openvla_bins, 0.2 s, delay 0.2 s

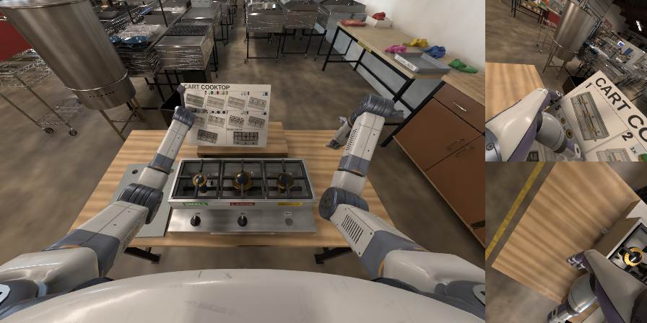R 420 -129 713, 3 -33 94, -2 94 33, 96, tips 15 -12 123, 21 106 124, 4 107 125, -12 107 122, -28 104 102. L -243 -255 799, 37 -34 86, 93 15 -34, 96, tips 15 12 123, 22 -106 124, 4 -106 125, -13 -107 121, -28 -104 102. Base. Head 0 52. Camera 1523, 0 -62 -79

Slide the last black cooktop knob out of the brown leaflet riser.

128 128 128 128 128 128 255 128 128 128 128 128 128 128 128 128 128 128 128 128 128 128 128 129 128 128 128 128 255 128 128 128 128 128 128 128 128 128 128 128 128 128 128 128 128 128 128 128 128
